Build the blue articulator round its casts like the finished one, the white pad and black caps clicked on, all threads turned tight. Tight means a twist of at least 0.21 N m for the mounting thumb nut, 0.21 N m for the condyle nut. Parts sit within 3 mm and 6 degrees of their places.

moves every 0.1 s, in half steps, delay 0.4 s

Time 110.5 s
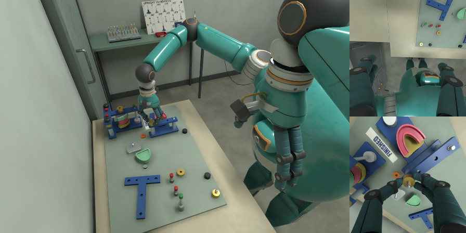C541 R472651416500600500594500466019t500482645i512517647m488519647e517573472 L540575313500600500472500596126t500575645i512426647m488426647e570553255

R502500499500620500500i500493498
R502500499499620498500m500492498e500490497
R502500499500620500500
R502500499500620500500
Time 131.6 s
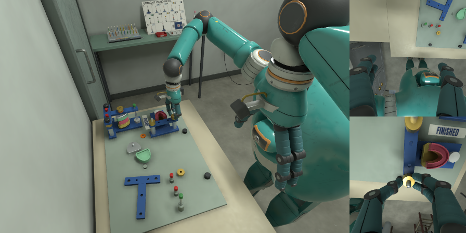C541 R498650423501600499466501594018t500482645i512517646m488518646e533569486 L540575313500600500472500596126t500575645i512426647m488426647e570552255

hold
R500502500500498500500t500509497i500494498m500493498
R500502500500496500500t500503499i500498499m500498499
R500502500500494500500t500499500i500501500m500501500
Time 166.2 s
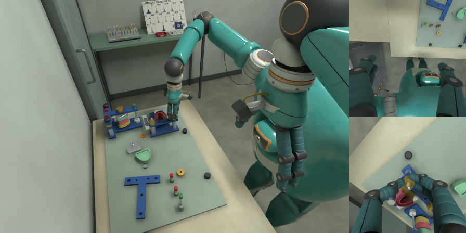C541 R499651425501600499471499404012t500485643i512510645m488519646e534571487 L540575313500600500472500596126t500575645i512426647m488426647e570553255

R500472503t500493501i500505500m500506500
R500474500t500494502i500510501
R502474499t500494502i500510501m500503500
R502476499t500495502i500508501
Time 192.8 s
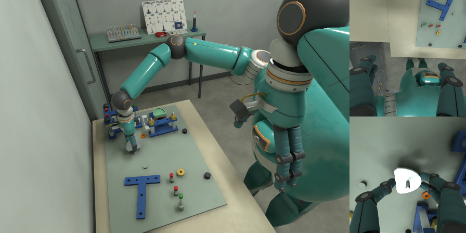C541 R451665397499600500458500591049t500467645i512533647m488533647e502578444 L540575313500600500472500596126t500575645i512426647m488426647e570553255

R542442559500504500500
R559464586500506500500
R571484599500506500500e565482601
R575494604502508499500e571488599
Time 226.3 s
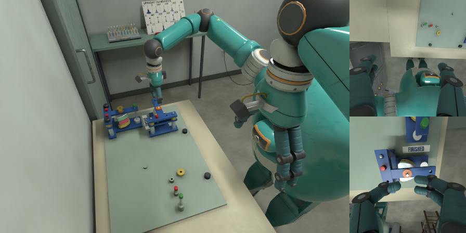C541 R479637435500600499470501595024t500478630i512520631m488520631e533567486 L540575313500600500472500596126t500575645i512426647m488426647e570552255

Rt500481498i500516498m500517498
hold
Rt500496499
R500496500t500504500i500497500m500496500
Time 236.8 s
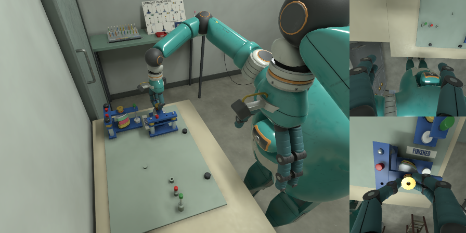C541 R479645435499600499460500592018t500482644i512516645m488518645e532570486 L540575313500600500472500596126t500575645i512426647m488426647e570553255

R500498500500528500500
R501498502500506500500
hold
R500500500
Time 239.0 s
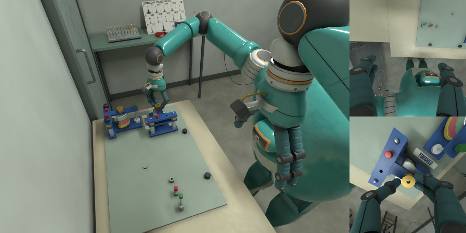C541 R480644435500600500412500547027t500477645i512521646m488522646e532570486 L540575313500600500472500596126t500575645i512426647m488426647e570553255

R498500501501382502500e500494497
R498500501503382500500
R497500500500382500500
R498502501502382499500
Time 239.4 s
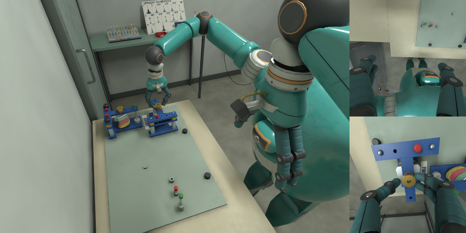C541 R480643436500600499407500462029t500476645i512523646m488523646e533570487 L540575313500600500472500596126t500575645i512426647m488426647e570553255

R498500501500382500500
R498500501500382500500
R497500500500382500500
R499500498502382499500
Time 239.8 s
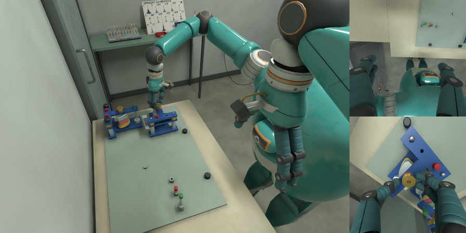C541 R479643436500600499469499405031t500475645i512524646m488523646e533570486 L540575313500600500472500596126t500575645i512426647m488426647e570553255

R499500498500382500500e498496497
R499500498500382500500
R499500498501382502500
R499502498501382502500
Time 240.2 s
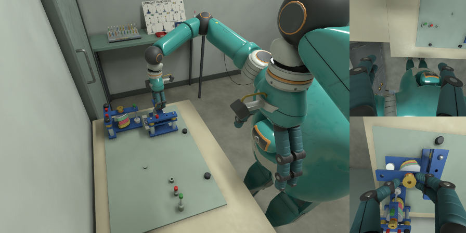C541 R479643436500600499552499415031t500475645i512524646m488523646e533571487 L540575313500600500472500596126t500575645i512426647m488426647e570553255

R499500498500382500500
R500500497500390500500
R502500499500430500500
R500500500
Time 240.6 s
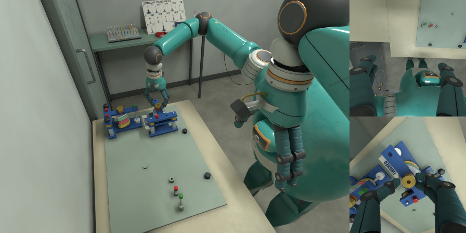C541 R479643435500600500599500485031t500475645i512524646m488523646e532571486 L540575313500600500472500596126t500575645i512426647m488426647e570553255

R500500500500496500500
hold
Rt500503500i500497500m500496500
Rt500504500i500496500
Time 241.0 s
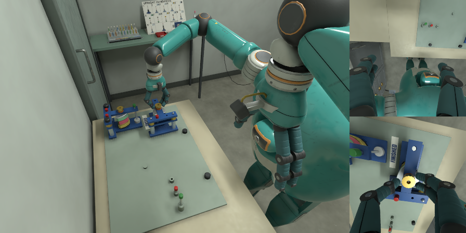C541 R479643435500600499584501555031t500475645i512524646m488523646e532572486 L540575313500600500472500596126t500575645i512426647m488426647e570553255

Rt500504500m500496500
Rt500504500i500496500m500496500
Rt500501500i500499500m500500501
Rt500507498i500496499m500494498
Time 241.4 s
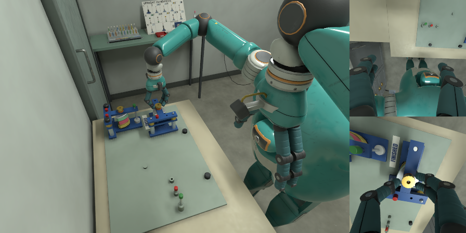C541 R479643435500600499583501556029t500477645i512523646m488522646e532572486 L540575313500600500472500596126t500575645i512426647m488426647e570553255

Rt500512495i500492497m500490496
Rt500518492i500487495m500485494
R500502500t500516493i500488496
R500508500t500516493i500488496m500486495
R500516500500508500500e498498497
R501518502500548500500t500517493i500487496m500485495e499498498
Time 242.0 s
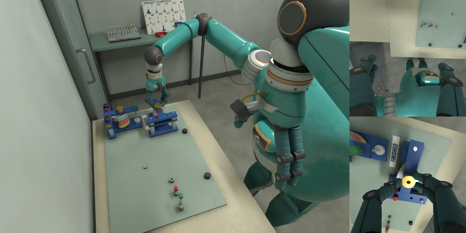C541 R479643435500600499583501556021t500481645i512519646m488520646e532572486 L540575313500600500472500596126t500575645i512426647m488426647e570553255

R500516503500594497500t500519492i500485495m500483494e499498498
R501516504499618498500t500522490i500484494m500481493
R501514504500622500500t500523490i500483494m500480493
R501514504500622500500
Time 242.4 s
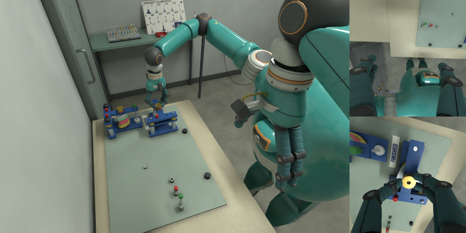C541 R479644435499600499584501554019t500482644i512518645m488519646e532571486 L540575313500600500472500596126t500575645i512426647m488426647e570553255

R502514503499622498500
R502512503499622498500
R502512503500624497500e499498498
R502514503502622499500e498496497
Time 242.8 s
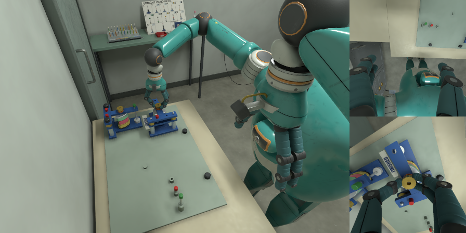C541 R479645435499600499598501482018t500482644i512517645m488518645e532571486 L540575313500600500472500596126t500575645i512426647m488426647e570553255

R502514503502622499500e499498498
R504512502500622500500
R501512502500620500500
R501514502499620498500
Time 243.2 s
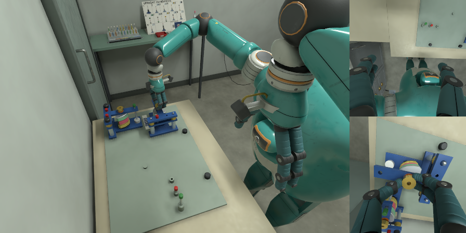C541 R479645436500600499548499412018t500482644i512517645m488518645e532571486 L540575313500600500472500596126t500575645i512426647m488426647e570553255

R503514500500622497500
R503512500500622497500e498496497
R501512502502622499500e497494495
R500512500502622499500e499496498
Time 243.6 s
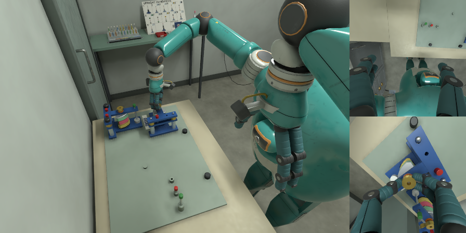C541 R480645436499600499462499407018t500482644i512517645m488518646e533571487 L540575313500600500472500596126t500575645i512426647m488426647e570553255

R500514500499624498500e495502496
R500514500499622498500e499498498
R501512502499622498500
R500512500500620497500
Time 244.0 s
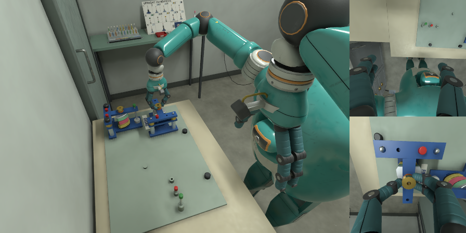C541 R480645435499600499405499470018t500482644i512517645m488518646e533570486 L540575313500600500472500596126t500575645i512426647m488426647e570553255

R498514501500622497500
R498514501502622499500
R500512503500622500500
R500514503499622498500
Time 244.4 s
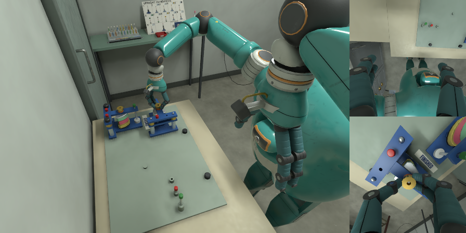C541 R480645435499600499417500556018t500482644i512517645m488518646e532570486 L540575313500600500472500596126t500575645i512426647m488426647e570553255

R500512503499614498500e498496497
R501504502499572498500
R501498502500528500500
R500498500
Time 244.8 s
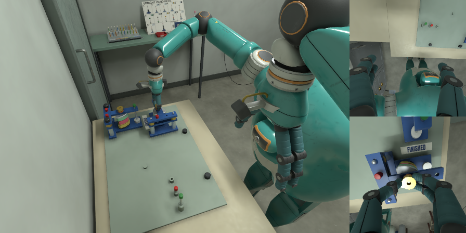C541 R479645435499600500490500599018t500482644i512517645m488518646e532570485 L540575313500600500472500596126t500575645i512426647m488426647e570553255

hold
Rt500518492i500488496m500485494
Rt500516494i500489497m500486495
Rt500512496i500492498m500489497
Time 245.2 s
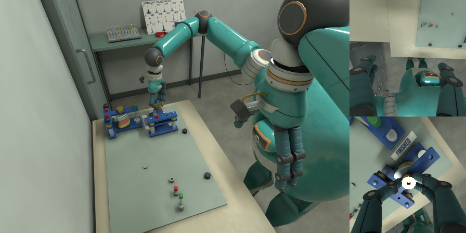C541 R479645435500600499543501590018t500482644i512517645m488518646e532569485 L540575313500600500472500596126t500575645i512426647m488426647e570553255

R500496500t500504499i500497499m500496499
R500494500499496498500t500500499i500501500m500501500
R500496500500486500500t500499500i500502500m500502500
R502498499500470500500t500498500i500503500m500503500
R503500500500436500500t500498500
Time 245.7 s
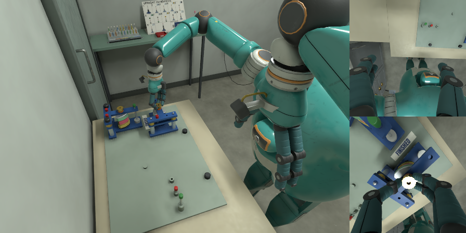C541 R479645435500600500543501590019t500482645i512518646m488518646e532569485 L540575313500600500472500596126t500575645i512426647m488426647e570552255

R503500500502402499500
R503502500502386499500t500499499
R503502500500384500500
R501500502500382500500t500499500m500501500e503498500
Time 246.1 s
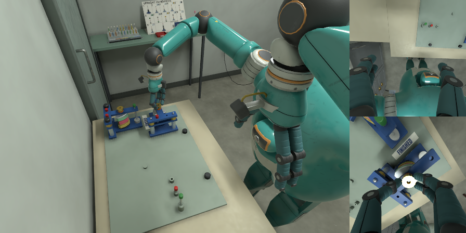C541 R479644435500600499533501595024t500479645i512521646m488521647e532569485 L540575313500600500472500596126t500575645i512426647m488426647e570552255

R501500502500382500500i500501500
R501500502500384500500
R502500503500382500500t500499501m500501500
R501502502500382500500t500498501i500501501
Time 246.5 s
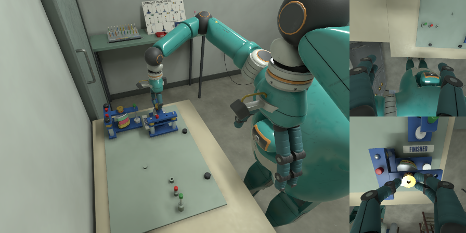C541 R480644435500600500457500590027t500478644i512521646m488522647e532570486 L540575313500600500472500596126t500575645i512426647m488426647e570552255

R501500502500382500500e499500498
R500500503502382499500t500499500i500501500
R498500501500382500500
R498502501500382500500
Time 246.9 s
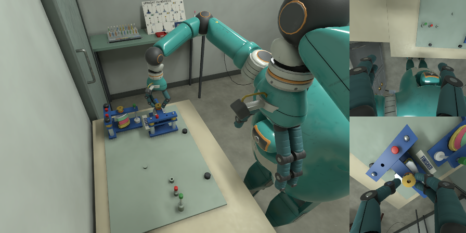C541 R480644435500600500403500526029t500477645i512523646m488523647e533570486 L540575313500600500472500596126t500575645i512426647m488426647e570553255

R498500501500384500500e502494499
R498500501502382499500
R497500500500382500500
R498502501500380500500
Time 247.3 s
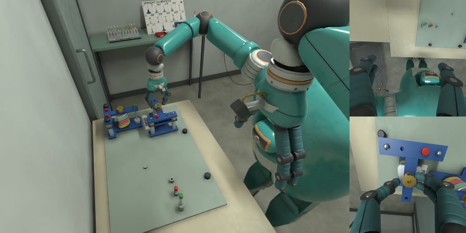C541 R480644436500600500418500443031t500475645i512523646m488523647e533571486 L540575313500600500472500596126t500575645i512426647m488426647e570553255

R497500502500382500500
R497500500500382500500
R499500498500382500500
R499500498500382500500
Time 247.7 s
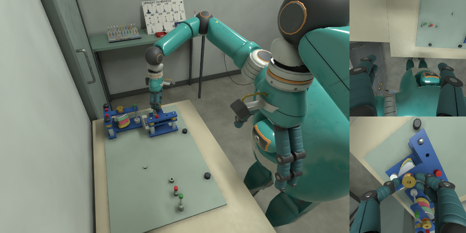C541 R480644436500600500490500400031t500475645i512524646m488524647e533570486 L540575313500600500472500596126t500575645i512426647m488426647e570553255

R499500498500382500500e497496495
R499502498501382502500
R499500498501382502500
R502500499500384500500
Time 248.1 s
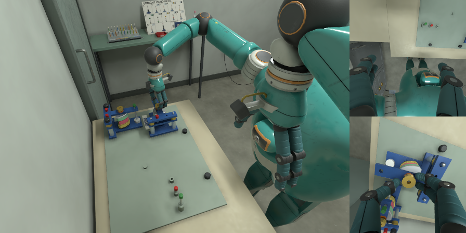C541 R479644436500600499570499428031t500475645i512524646m488524647e532571486 L540575313500600500472500596126t500575645i512426647m488426647e570553255

R500500497500390500500
R499500498500430500500
R500500500500474500500
hold
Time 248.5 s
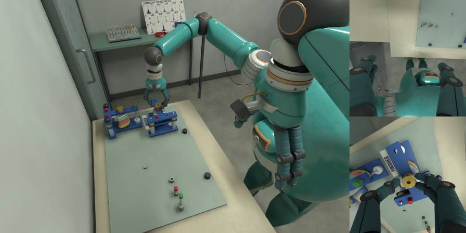C541 R479644435500600500600500507031t500475645i512524646m488524647e532571486 L540575313500600500472500596126t500575645i512426647m488426647e570553255

hold
Rt500504500i500497500m500496500
Rt500505500i500496500m500495500
Rm500495500
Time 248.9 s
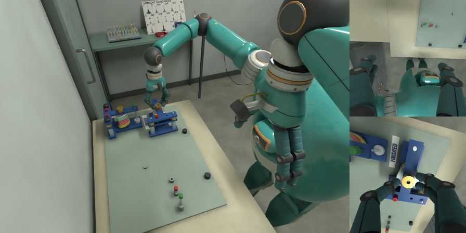C541 R479644435500600499583500556031t500475645i512524646m488524647e532572486 L540575313500600500472500596126t500575645i512426647m488426647e570553255

Rt500504500i500496500m500496500
Rt500503499i500499500m500497499
Rt500510496i500494498m500492497
Rt500515494i500490497m500488496
Rt500518492i500488495m500485494
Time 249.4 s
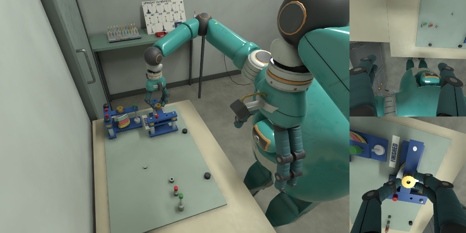C541 R479644435500600499583501556024t500479646i512520646m488520647e532572486 L540575313500600500472500596126t500575645i512426647m488426647e570553255

R500502500t500517493
R500508500t500517493i500488496m500485495
R500516500500508500500
R501518502502548499500t500518492i500487496m500484494
R501518504502594499500t500521491i500485495m500482494e498498497
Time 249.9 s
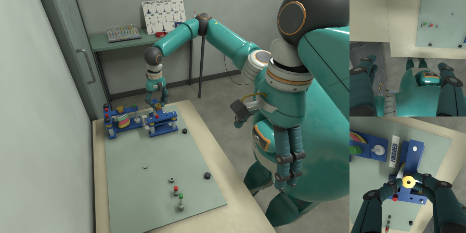C541 R479644435500600499583501556020t500481645i512518646m488519646e532572486 L540575313500600500472500596126t500575645i512426647m488426647e570553255

R501516504499618498500t500523490i500484495m500481493e498498497
R501512504499620498500t500524489i500483494m500480493e499500498
R501512504500622500500
R502512503500622500500
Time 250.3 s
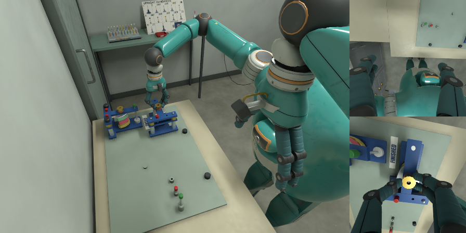C541 R479645435499600499590501544019t500482644i512518645m488518646e532572486 L540575313500600500472500596126t500575645i512426647m488426647e570553255

R502512503500622500500
R502514503500620500500
R502512503499620498500e502494499
R502512503499622498500
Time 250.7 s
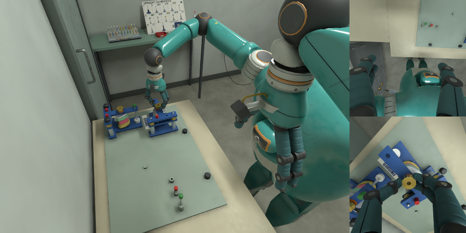C541 R479645436500600499592500460018t500482644i512518645m488518646e532571486 L540575313500600500472500596126t500575645i512426647m488426647e570553255

R504514502502622499500
R504514502502622499500
R503512500500622497500
R503512500499622498500
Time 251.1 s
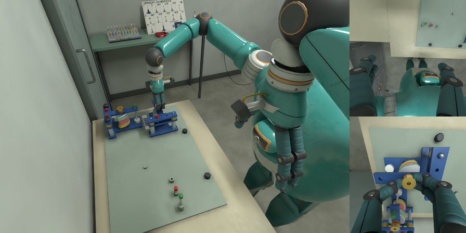C541 R479645436499600499527499404018t500482644i512517645m488518646e533571486 L540575313500600500472500596126t500575645i512426647m488426647e570553255

R503514500500622500500
R503514500502622499500e498496497
R501512502500622497500e497494495
R500512500499622498500e498496497
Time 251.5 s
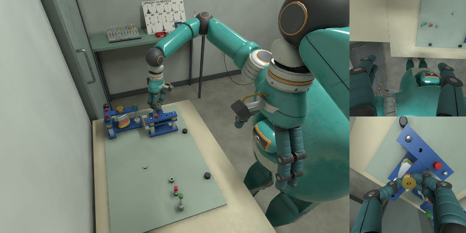C541 R480645436499600499443499418018t500482644i512517645m488518646e533571486 L540575313500600500472500596126t500575645i512426647m488426647e570553255

R500514500499624498500
R500512500499622498500
R500512500500622497500
R500514500500624497500
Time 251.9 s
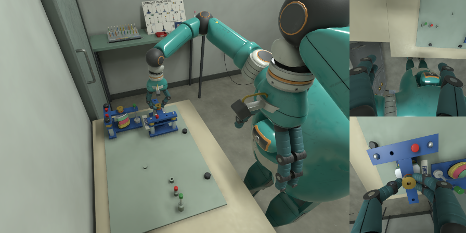C541 R480645435499600500400499492018t500482644i512517645m488518646e532570486 L540575313500600500472500596126t500575645i512426647m488426647e570553255

R500514503499622498500
R500512503500620500500e498498497
R500512503499622498500e497496495
R500512503499614498500e498498497
